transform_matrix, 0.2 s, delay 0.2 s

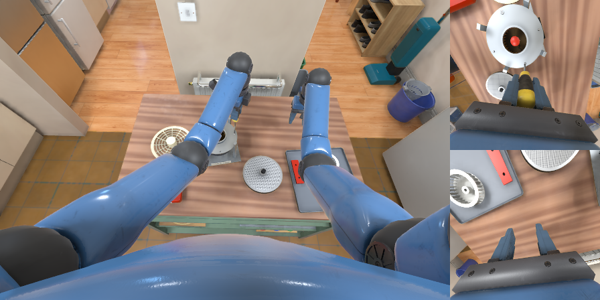R 628 -323 171, 0 0 -100, 19 98 0, 44. L 613 -55 243, 0 0 -100, 90 -43 0, 27. Base. Head -1 61. Camera 97 -1 873, 49 -1 -87, -2 -100 0
right matrix: -0.981 0.192 0.001 0.628 0.192 0.981 -0.001 -0.323 -0.001 0.000 -1.000 0.171; gripper: 0.044
left matrix: 0.430 0.903 -0.003 0.613 0.903 -0.430 0.001 -0.055 -0.001 -0.003 -1.000 0.243; gripper: 0.027
base: 0.000 0.000 0.000
head: -0.019 1.061

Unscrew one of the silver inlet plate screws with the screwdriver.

right matrix: -0.981 0.192 0.001 0.627 0.192 0.981 -0.001 -0.323 -0.001 0.000 -1.000 0.171
left matrix: 0.421 0.907 0.001 0.612 0.907 -0.421 0.001 -0.055 0.001 0.000 -1.000 0.238; gripper: 0.000
